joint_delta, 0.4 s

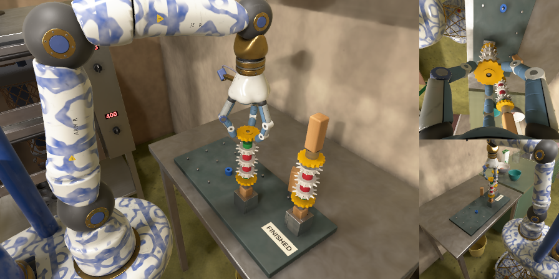R joints -12 5 -22 95 2 81 13, 443 -56 287, 0 0 -100, 92 -39 0, 51, tips 0 -34 146, 29 16 146, -29 17 146. Torso joints 571. Base. Camera 94 -488 661, 40 71 -58, 85 -52 -5

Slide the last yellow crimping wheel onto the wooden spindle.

R500501501518501481500485t500510497i489494496m512492496 B500500500
